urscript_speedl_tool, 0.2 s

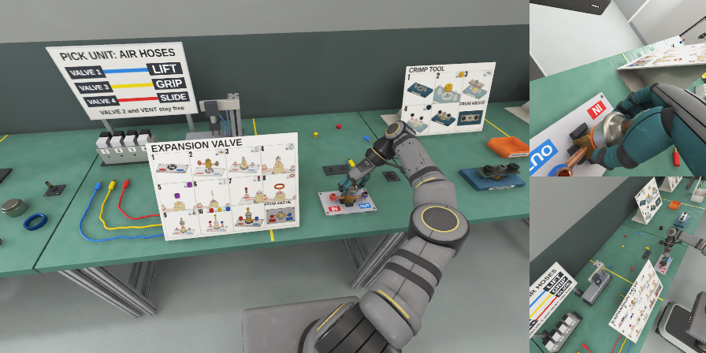R 290 583 496, 0 100 1, -95 1 -32, 43, tips 13 12 105, 18 67 105, 4 68 105. Base. Camera 655, 0 72 69, 100 0 0

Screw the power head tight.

speedl(in_tool([0.000, 0.000, 0.000, 0.00, 0.00, 0.00]), a=5)
rq_move(148)
set_thumb([0.001, 0.023, 0.003])
set_index([0.000, -0.023, 0.000])
set_middle([0.000, -0.024, -0.002])
set_base([0.000, 0.000, 0.00])
